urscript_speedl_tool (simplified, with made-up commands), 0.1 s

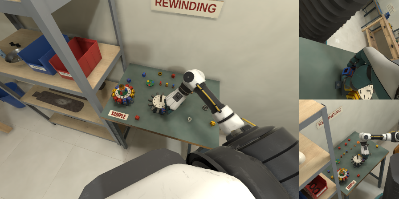R 115 647 371, -14 98 11, -72 -3 -69, 15, tips 15 26 124, 15 68 125, 7 44 65, -10 42 58, -22 41 52. Base. Head -25 55. Camera 1529, 0 82 57, 100 0 0

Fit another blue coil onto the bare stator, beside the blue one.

speedl(in_tool([0.040, 0.013, -0.008, 0.03, 0.04, -0.01]), a=5)
rq_move(233)
set_thumb([0.000, -0.013, 0.000])
set_index([0.000, 0.000, 0.000])
set_middle([0.000, 0.000, 0.000])
set_ring([0.000, 0.000, 0.000])
set_little([0.000, 0.000, 0.000])
set_base([0.000, 0.000, 0.00])
set_head([0.00, 0.00])
